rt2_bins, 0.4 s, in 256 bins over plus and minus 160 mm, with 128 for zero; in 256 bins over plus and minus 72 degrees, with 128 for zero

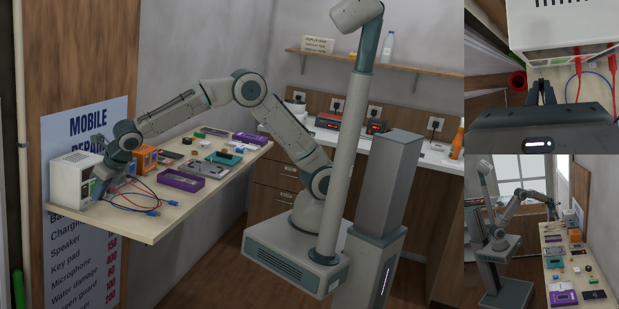R 476 528 958, 38 15 -91, 35 -94 -1, 11. Camera -595 1189 1548, 62 -71 -33, -72 -68 12

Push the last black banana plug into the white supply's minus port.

0 130 129 127 128 128 128 255
